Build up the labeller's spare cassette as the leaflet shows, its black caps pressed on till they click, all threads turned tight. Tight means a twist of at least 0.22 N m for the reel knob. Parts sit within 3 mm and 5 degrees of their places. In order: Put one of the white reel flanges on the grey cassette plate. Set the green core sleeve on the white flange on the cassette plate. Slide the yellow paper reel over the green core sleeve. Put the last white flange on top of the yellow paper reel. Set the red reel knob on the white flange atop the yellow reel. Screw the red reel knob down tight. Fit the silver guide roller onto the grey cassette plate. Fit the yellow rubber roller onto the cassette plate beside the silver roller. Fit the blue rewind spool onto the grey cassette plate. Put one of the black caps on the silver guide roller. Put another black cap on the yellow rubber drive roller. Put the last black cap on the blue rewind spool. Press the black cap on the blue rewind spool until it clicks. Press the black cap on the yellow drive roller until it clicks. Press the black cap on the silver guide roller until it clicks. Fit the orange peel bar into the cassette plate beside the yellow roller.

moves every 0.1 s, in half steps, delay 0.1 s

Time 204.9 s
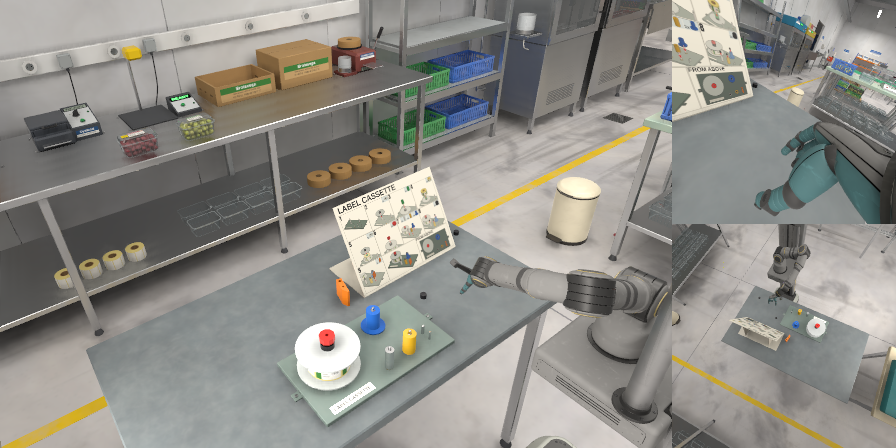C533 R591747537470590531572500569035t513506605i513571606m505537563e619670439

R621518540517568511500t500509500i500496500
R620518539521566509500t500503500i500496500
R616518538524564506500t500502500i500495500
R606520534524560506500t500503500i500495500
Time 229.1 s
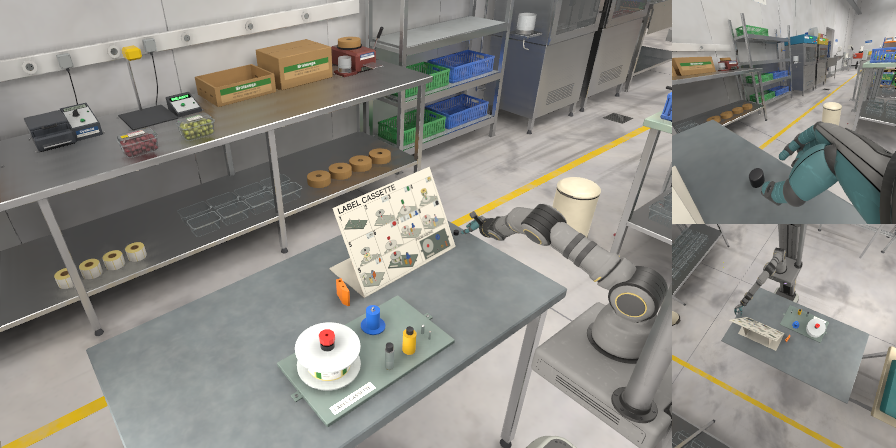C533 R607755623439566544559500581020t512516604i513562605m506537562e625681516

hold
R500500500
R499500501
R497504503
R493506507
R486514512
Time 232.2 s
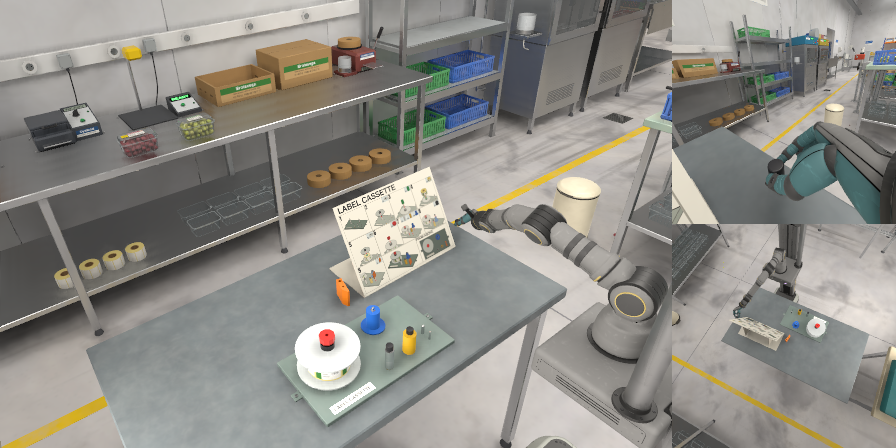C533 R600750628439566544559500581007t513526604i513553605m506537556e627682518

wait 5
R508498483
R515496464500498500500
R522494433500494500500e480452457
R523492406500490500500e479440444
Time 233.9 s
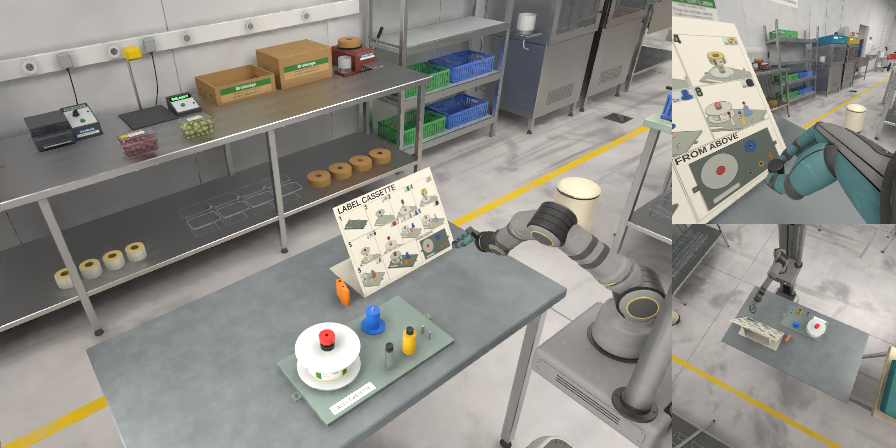C533 R587745585431566530540500592006t513526604i513552605m506537553e618663491

R411482391500476500500t500504499i500496499e496482422
R411482391500476500500m500500501e498488424
R409482392499478501500e501490426
R411482394500478500500e504492429
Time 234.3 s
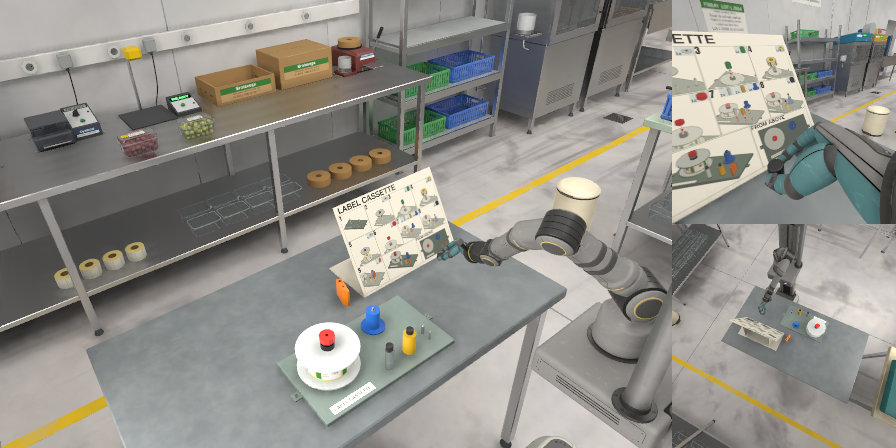C533 R572742566428566520527500596007t513526604i513553605m506537553e617660478

R411482394500478500500e505494433
R411482394500478500500e505498436
R409482392499478501500e507502440
R408484394499476501500e506506445
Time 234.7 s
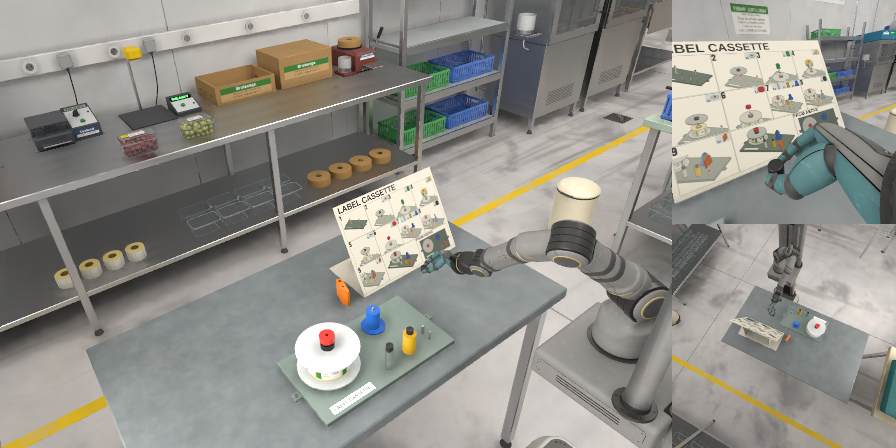C533 R556739547426566511514500599007t513526604i513553605m506537554e618659466

R405482397500476500500e503510450
R402482399500476500500
R401482401500478500500
R401484404499478501500i501494498m500500501
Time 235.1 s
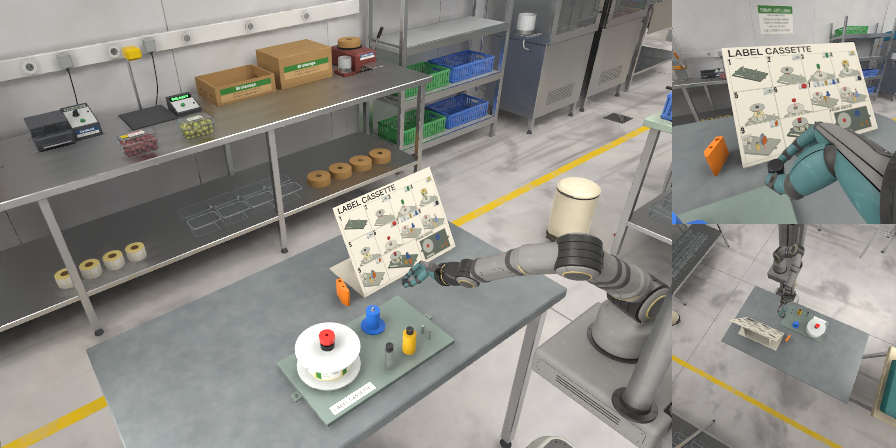C533 R539736528425566500500500600007t513526604i513553605m506537554e619660456

R404486412499480501500i501495499
R409490428499482501500t501506498i501494498
R425502446500486500500t501508498i501493498m500500499
R442514465500490500500t501506498i501494498
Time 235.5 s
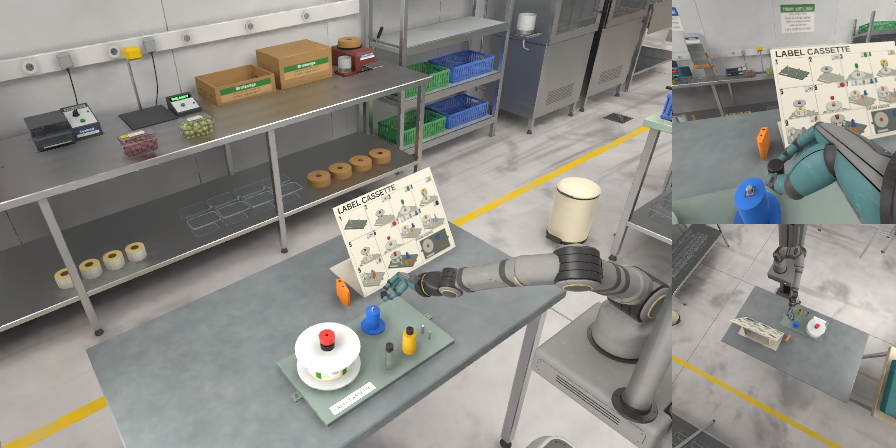C533 R522734513425566491489500599007t513526604i513553605m506537555e617664452

R466520481500492500500t500507498i501492498
R484518493t500504499i500495499
R496512499
Rm500500501
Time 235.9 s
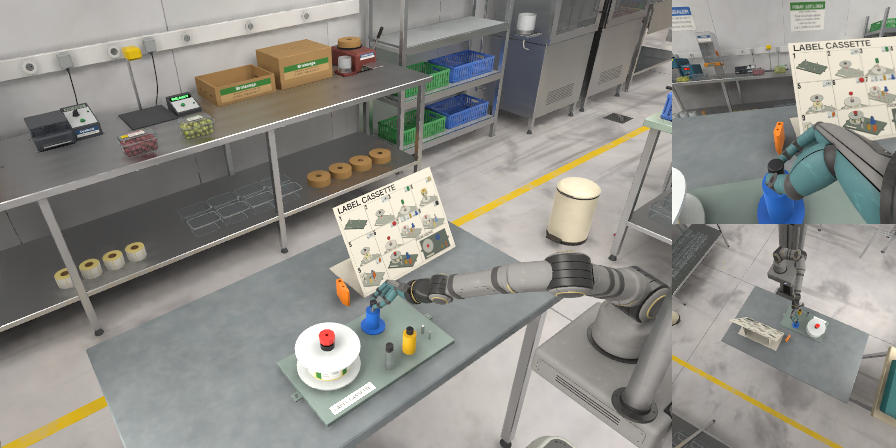C533 R516737509426566488485500599007t514526604i513553605m506537553e614669452

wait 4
R502498504
hold
hold
hold
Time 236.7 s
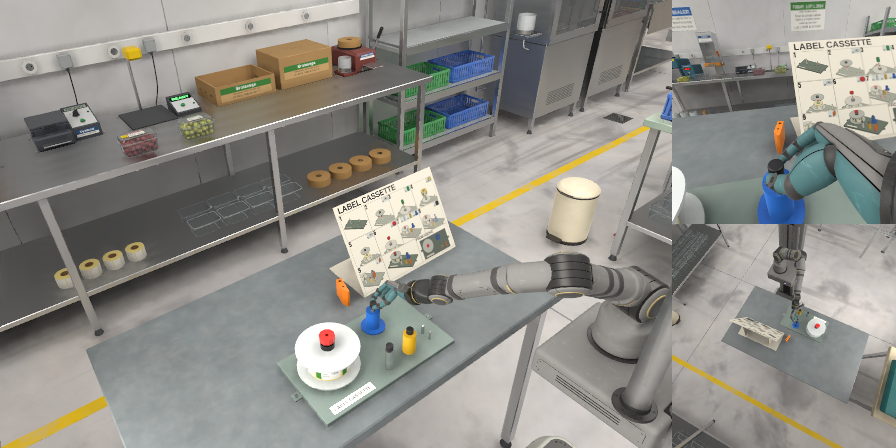C533 R516738509426566488484500599007t514526604i513553605m506537554e614669453

R501500501501502501500
R501502501501504501500
R500506500503504500500
R499510501503504500500
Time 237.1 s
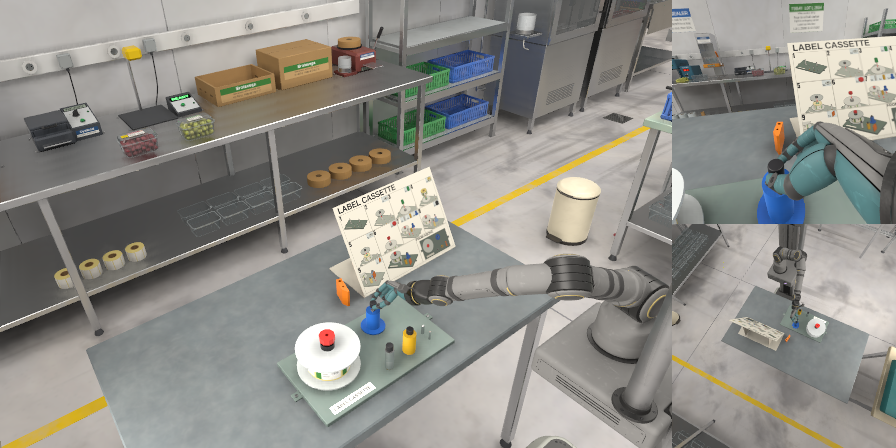C533 R516738509425566490486499599007t514526604i513553605m506537554e613670452

R500512503
R501512501
R501510501
hold
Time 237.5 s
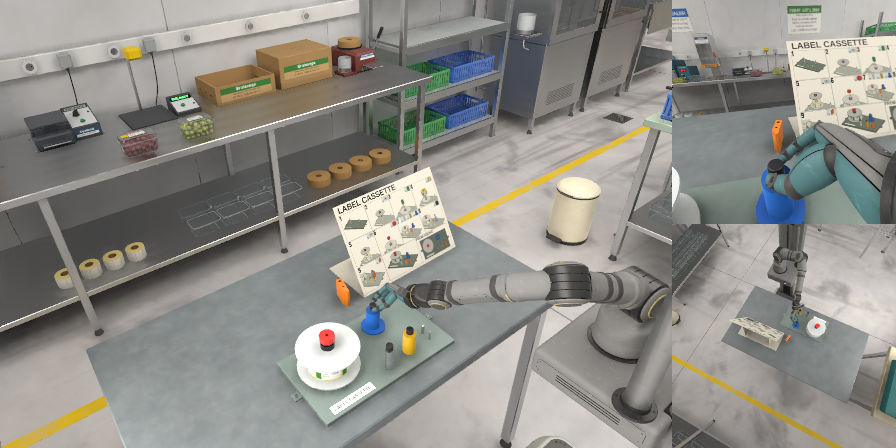C533 R516740509425566491487498599007t514526604i513553605m506537554e613673450

hold
hold
Rt500503499i501496499
Rt500501500i500499500
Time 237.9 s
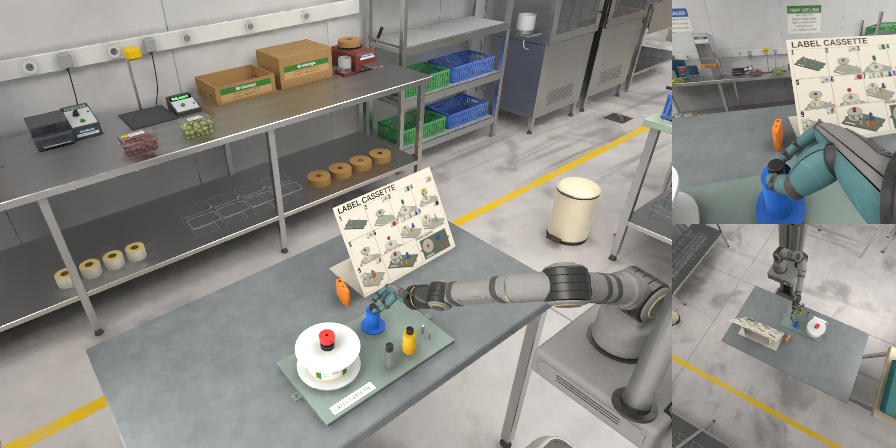C533 R516741509425566491487498599007t514526604i513553605m506537554e612674449

Rt500499500i500501500
Rt500499500i500502500
Rt500498500i500502500
Rt500498500i500503500
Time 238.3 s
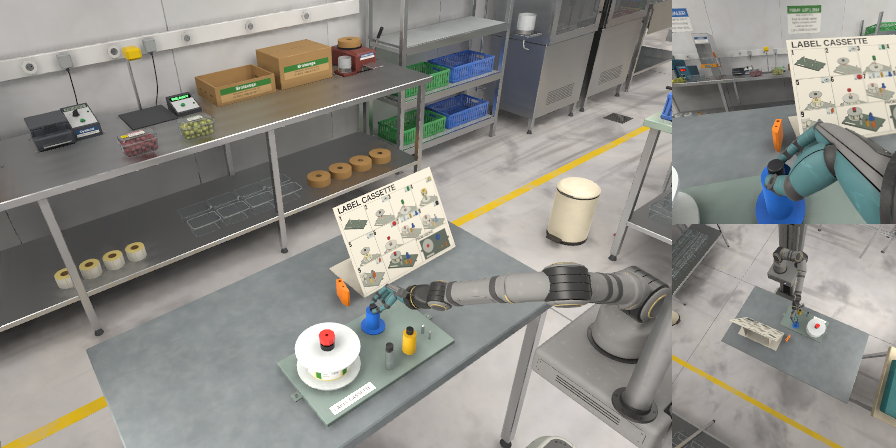C533 R516741509425566491487498599009t513524604i513555605m506537554e612674449

Rt500496500i500504500
R501500501i500504500m500499503
Rm500500505
Rm499500505
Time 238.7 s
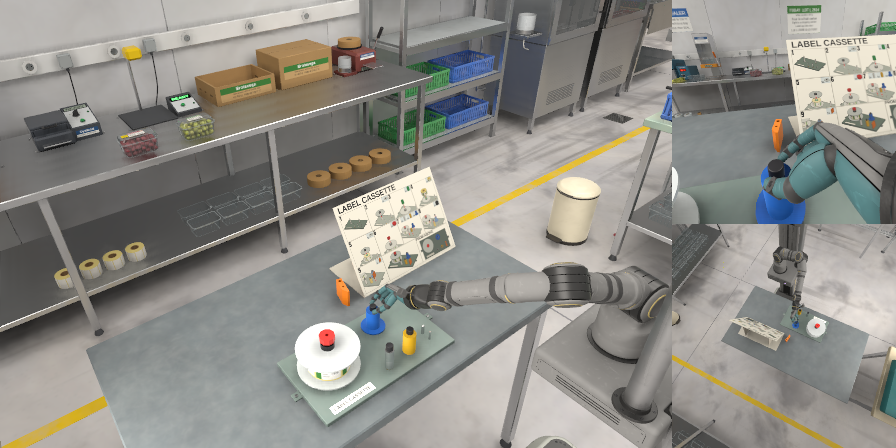C533 R516741509425566491487498599015t513521604i513559605m506537556e612674449

Rt500499500m499500505
hold
Rm500500502
R503498503m500500501
R503494503
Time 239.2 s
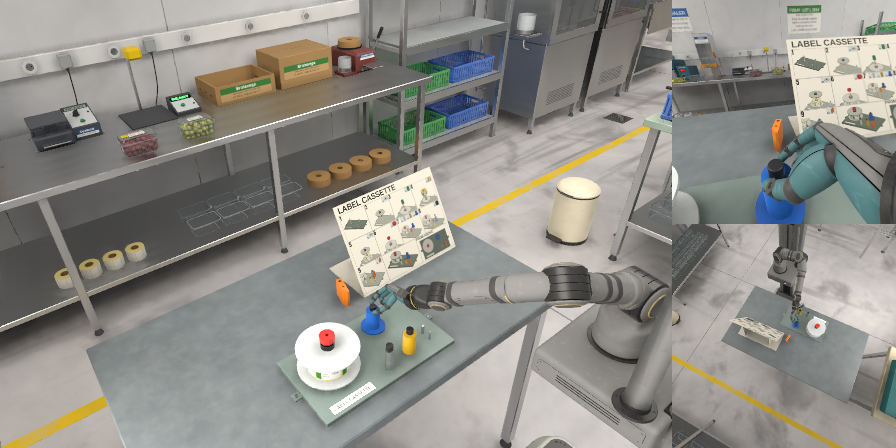C533 R516741509425566491487498599016t513520604i513560605m505537562e612674449

R501488501
R501480501
R500478503
R500478503
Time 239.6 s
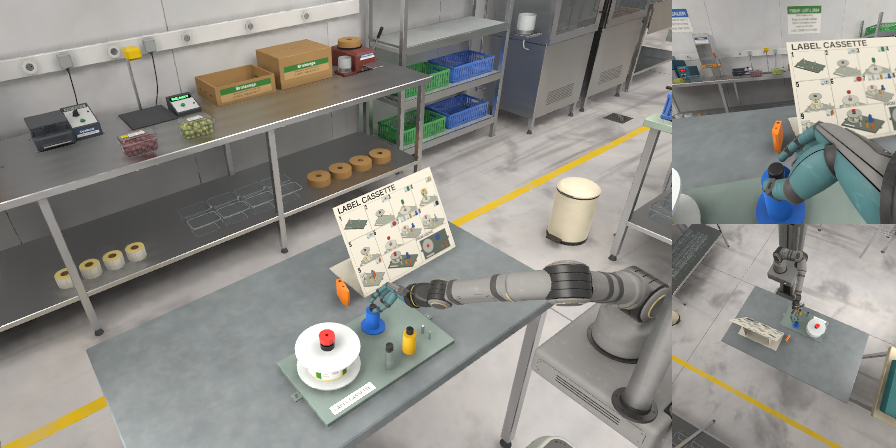C533 R516739509425566491487498599016t513520604i513560605m505536562e613673449

hold
hold
hold
R501498501
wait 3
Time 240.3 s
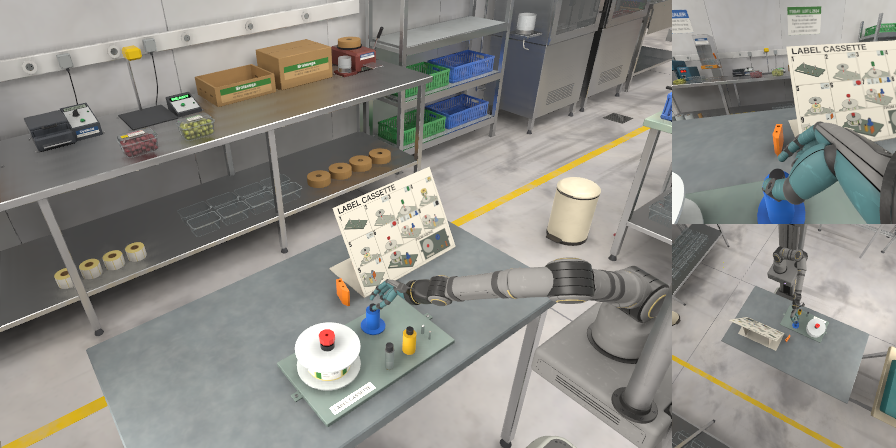C533 R516737509425566491487498599016t513520604i513560605m505536562e614671450

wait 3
Re500496506
Re502492510
Re502490513
Rt500503500i500496500e500490514
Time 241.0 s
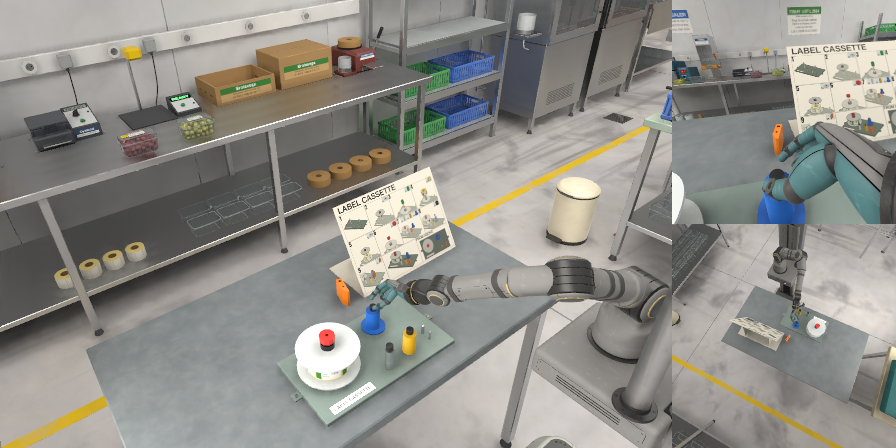C533 R516737509425566491487498599016t513520604i513560605m505536562e614670450

Rt500504500i500495500
R501498501i500495500
R500496503t499504500i500494500
R501494501i500494500
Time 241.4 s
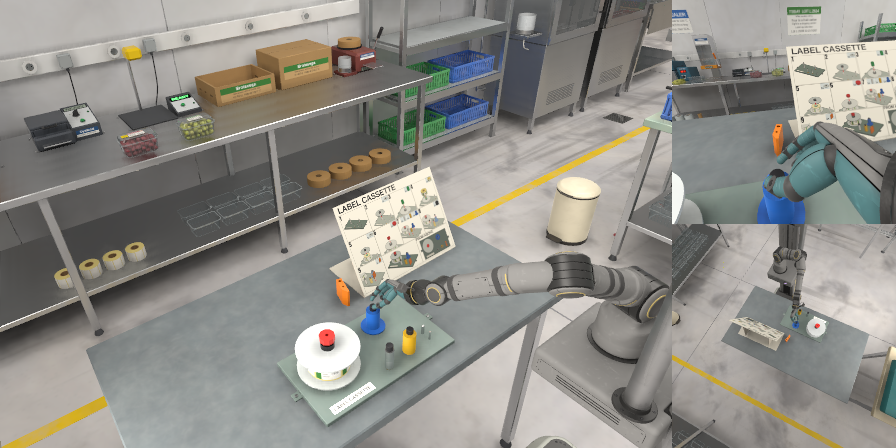C533 R516736509425566492487498599010t513523604i513555606m505536562e614669452

R502494504497498500500t499503500i500494500
R502492504t500503500i501494500
Rt500504500i501494500
R503496503499498499500t500504500i501494499
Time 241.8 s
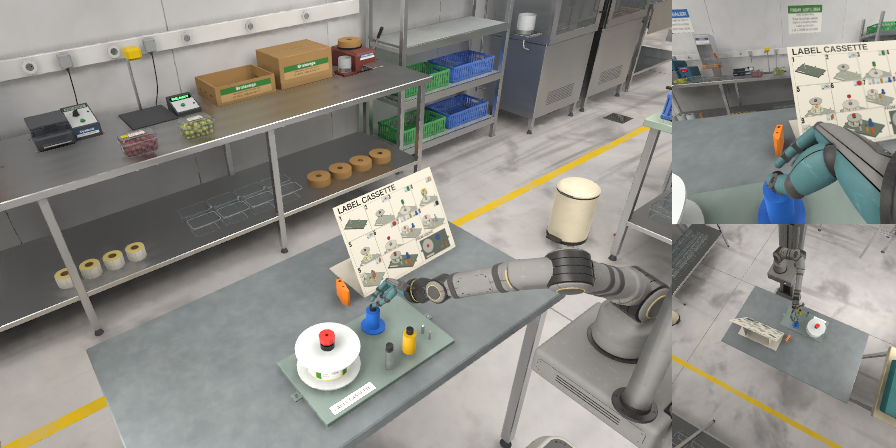C533 R516735510425566490486499599003t513527604i513548606m505536562e614668454

R501500501t500504500i500494499
R503508503t500504500
R501518501t500504500i500498500
R500526503t500504500
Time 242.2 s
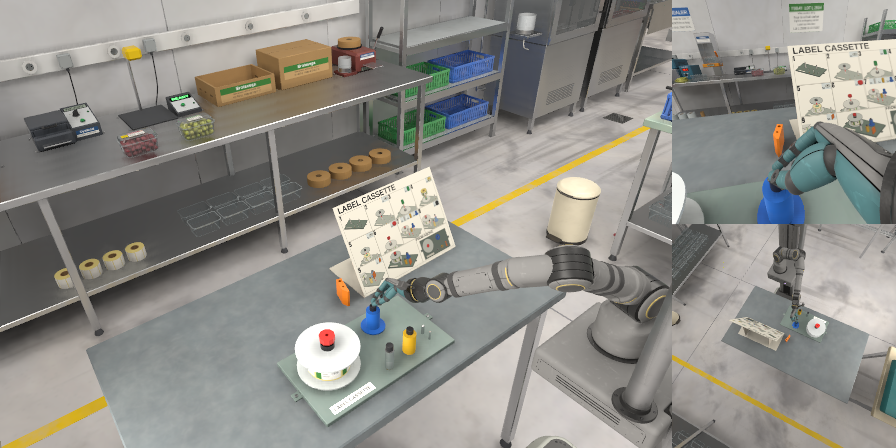C533 R516736510426566489486500599000t513531604i514543605m505536562e614667455

R500528503t500505500
R500530503e494502527
R500532503499498499500t498506498i501496499e495502523
Rt498512495i501491496m500500498e495504514
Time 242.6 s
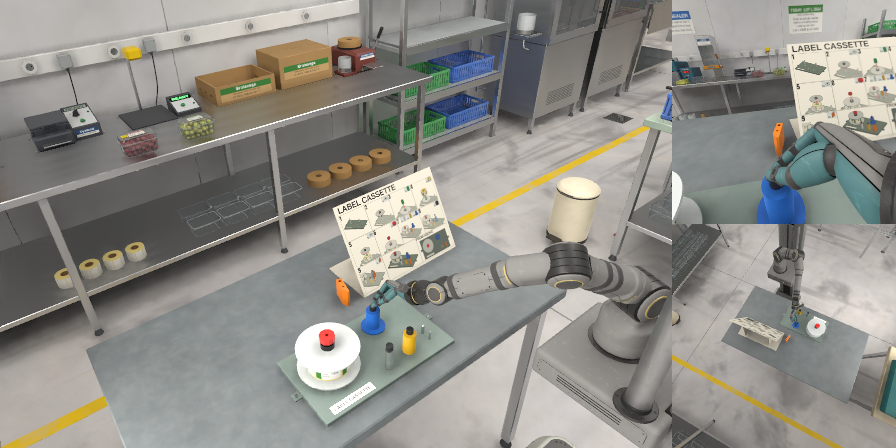C533 R516738510425565490486499599000t515531606i515541605m505536562e614667458

R500520500t499517493i502487494m500500497
R503510497
R510494490m500500497
R519480482
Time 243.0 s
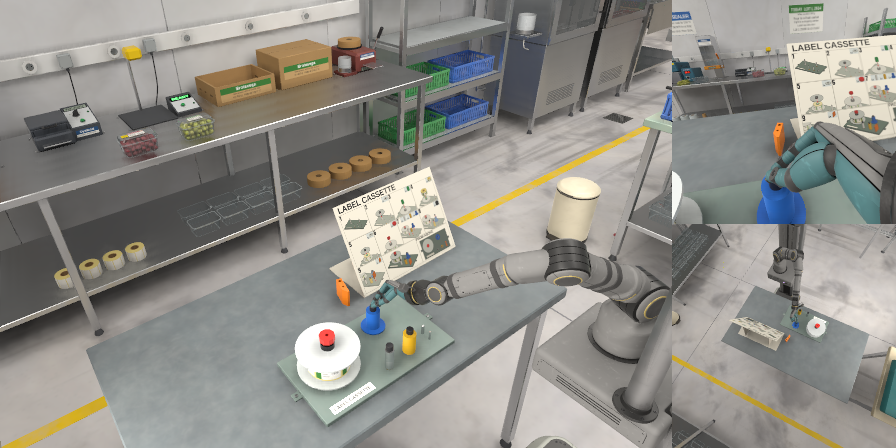C533 R516738510425565489485499599000t515530605i515538604m505537559e614666459

R540470464m500500497
R558470445i502489495
R573484429m500500497
R578496423i502489495
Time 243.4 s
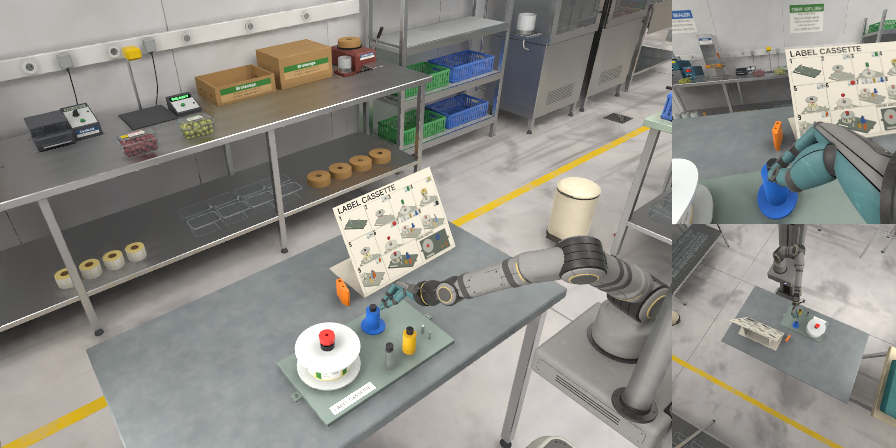C533 R523734503425566489485500599000t514532605i515539604m505537556e619661454

R576502426m500500498
R569508433m500501498
R554514449
R537522466t500511497i501492497m500501498
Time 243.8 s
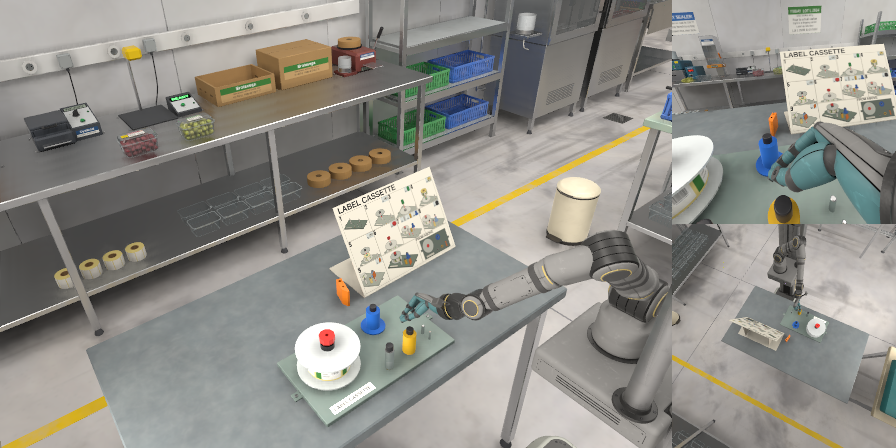C533 R535734490425566489485500599000t514532605i515540605m505537553e629654448

R521528481t499505498i500499499
R510532493t499504498m500500501
R504528498t499503499i500501500m500499504
R503530500t498506498i501498499m500499506
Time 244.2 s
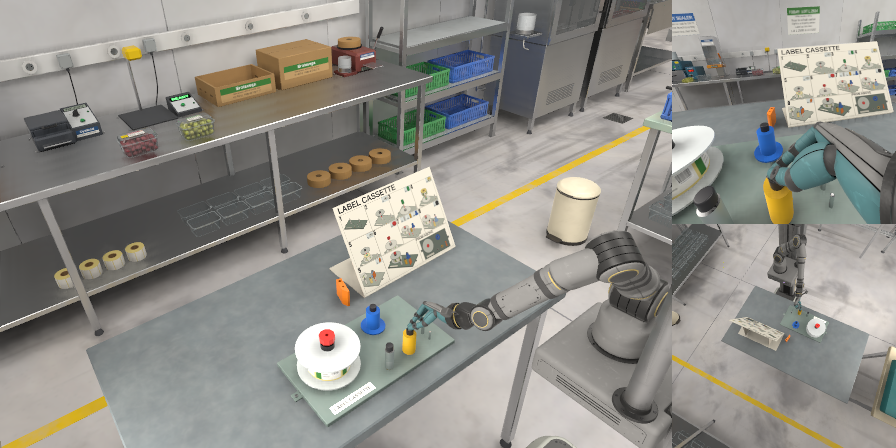C533 R539738487425565489485499599000t516532604i515540604m505538553e630653446

Rt498512496i502492497m500499503
Rt497514496i501491496m501500500
R499514499m500500498
R494500497t494511497i498493497
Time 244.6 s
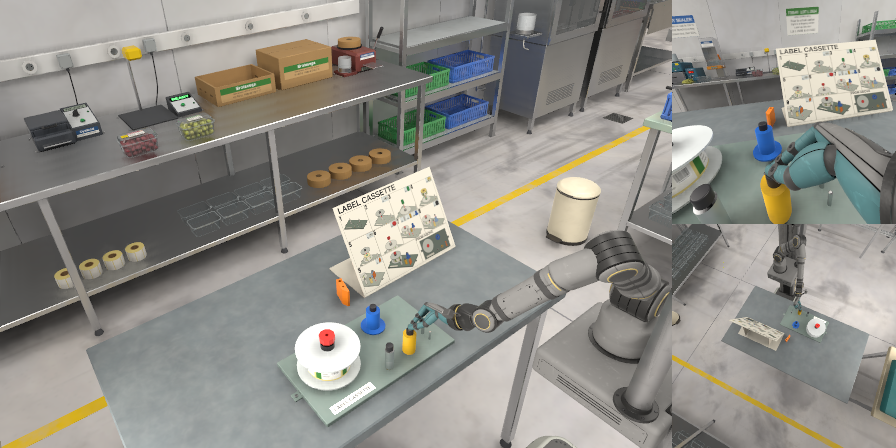C533 R539738487424564489485499599000t519533605i517540605m505537556e629653447

R486484489500500494500t495507498i499496499
R474472478t497514495i501488495
R452468457t499515494i503486494m500501499
R440476446t499510497i501492497e490520479
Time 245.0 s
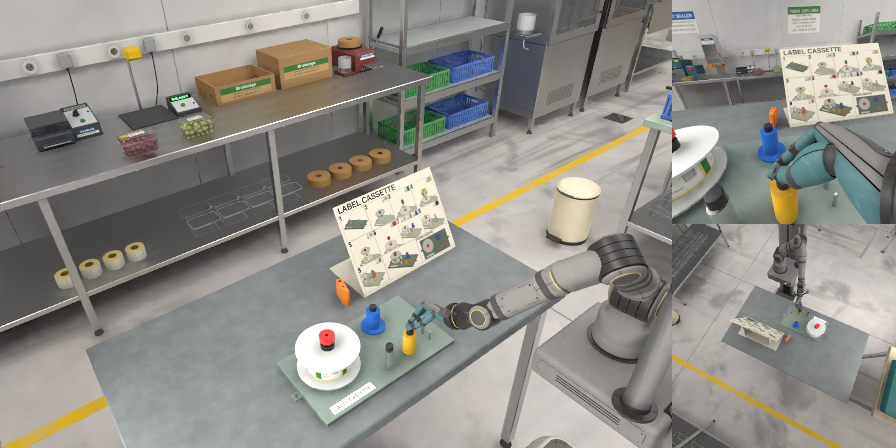C533 R536735484426566489485500599000t514534605i516541605m505537555e631654444

R438496441t499508498i499494498m500500501e477526489
R446514449t500512496i502490496m500500501
R461524466t500510496i501492497
R478530479t500504499i500499500m500500501
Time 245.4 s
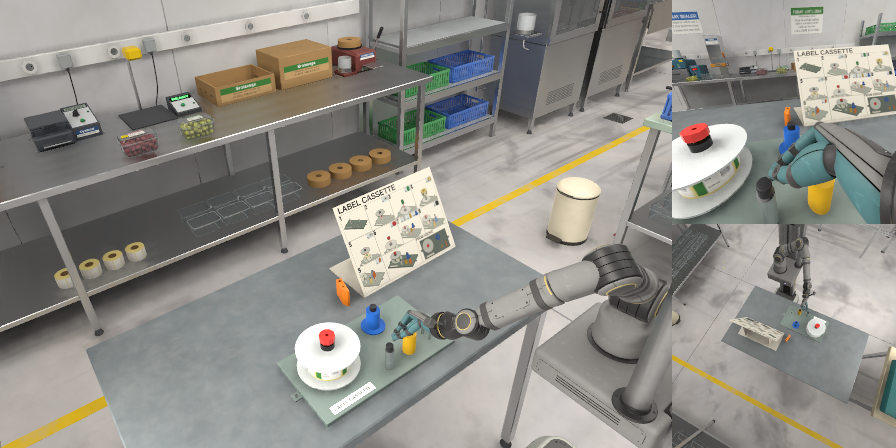C533 R526735474426566489485500599000t514534605i516541605m505537555e628658442

R491530492t499502499i498501500m500499503
R499528499t499507498i500497499m500499504
R497530500t498514495i502488495m500500501
R497530500i502487495m500501498
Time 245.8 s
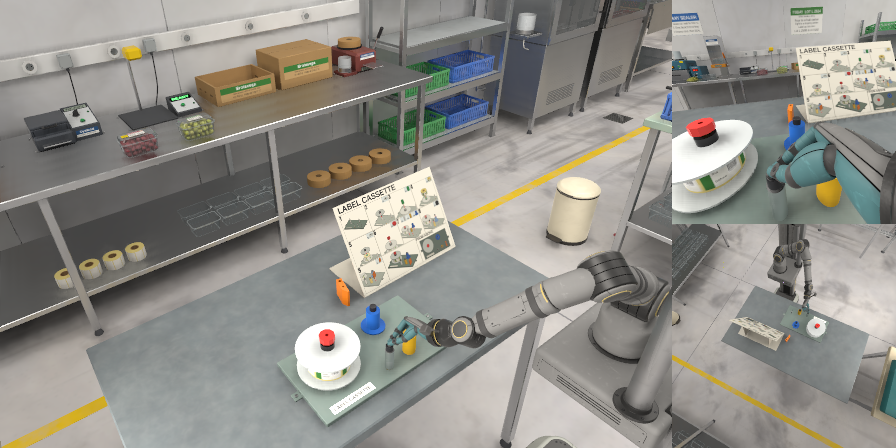C533 R524738473425565490486499599000t517534605i515542605m505536559e625661441

R497524497t496506498i500495498m500500497
R497516494t495502499i499501500m500500501
R498498496m500500503
R501478496m500500504
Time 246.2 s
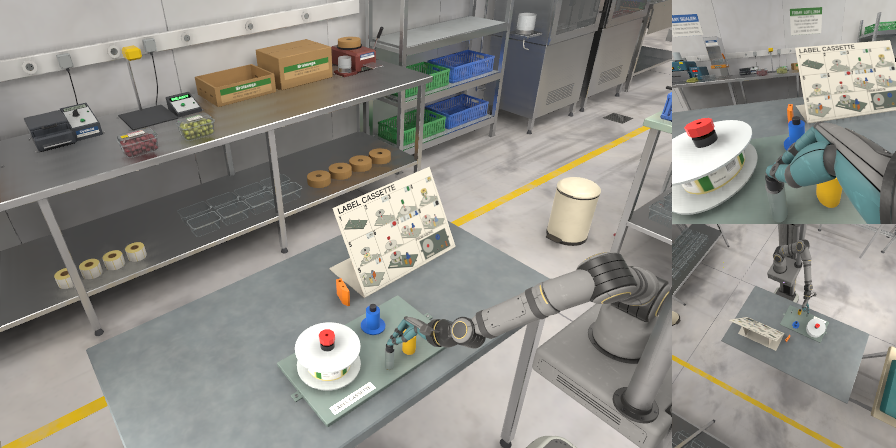C533 R524738473425565490486499599000t518533605i515541605m505537557e625662440

R510452498t496506498i500497499m500500503
R517430505t498509497i501494498m500500501
R523432508
R519448507t499510497i501494498m500500499
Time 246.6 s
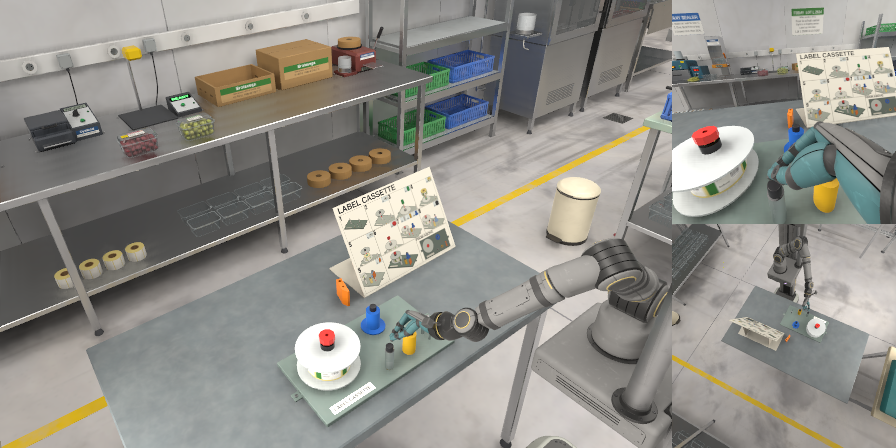C533 R526730473426566489485500599000t514533605i514541605m505537560e628656444

Rm500500498
R506488503t499510497i501493498
Rt500513496i502490496m500500497e503502494
Rt499514495i502488495
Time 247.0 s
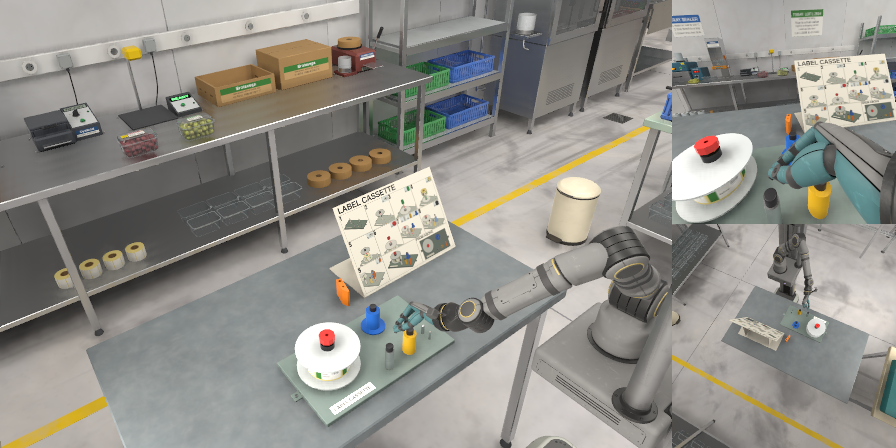C533 R528725473426566489485500599000t514534605i514542605m505537559e632651447

Rt499506498i501495498m500500497
Rt498503498i500497499
Rt499504498m500500499
Rt499504498m500500501
B500504500
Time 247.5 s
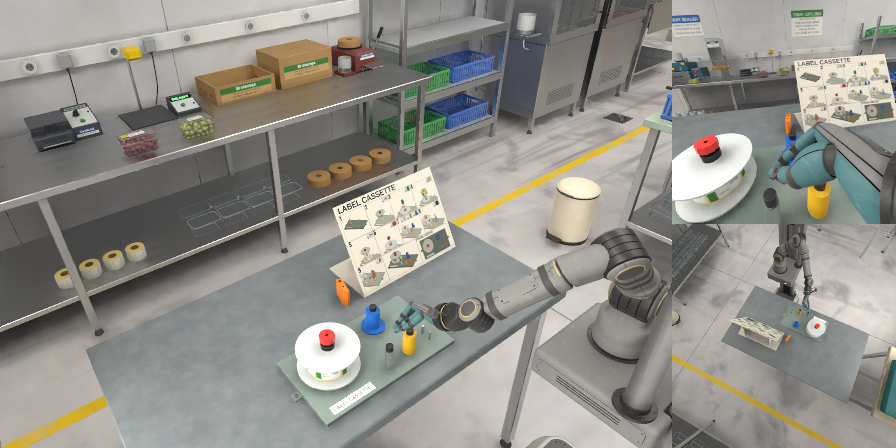C533 R528725473426566489485500599000t514534604i514544606m505537555e633652446

B501510500
B502517500
B502523500
R499500501 B503530500
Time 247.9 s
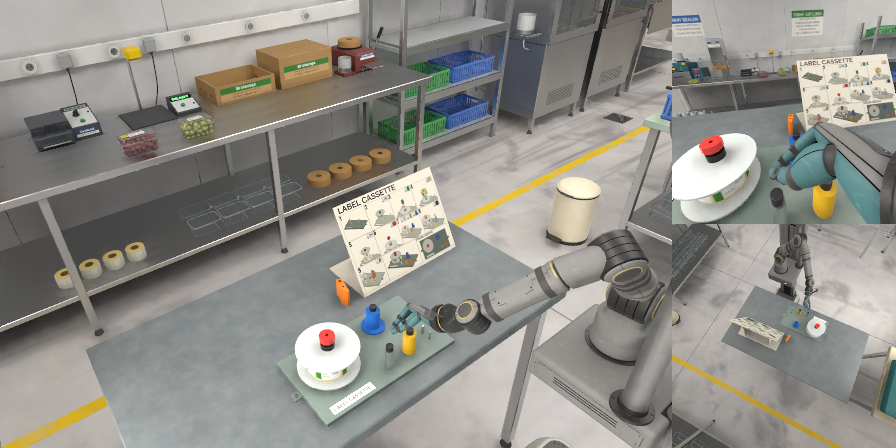C533 R525725471426566489485500599000t514534604i514544606m505537557e629652444

B504536500
B504541500
Rt499504498 B504546501
B505552501
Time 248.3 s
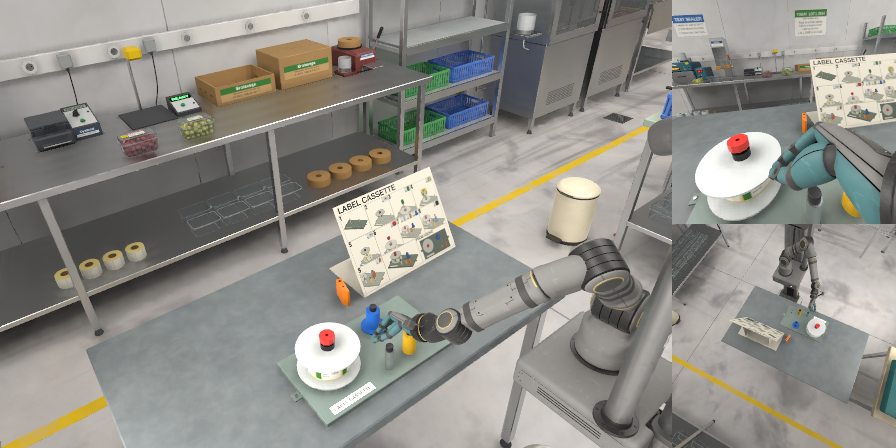C533 R512725464426566489485500599000t514534604i514544606m505537557e616652437

B505557500
Rt500503499 B506561500
B506564500
B506567501
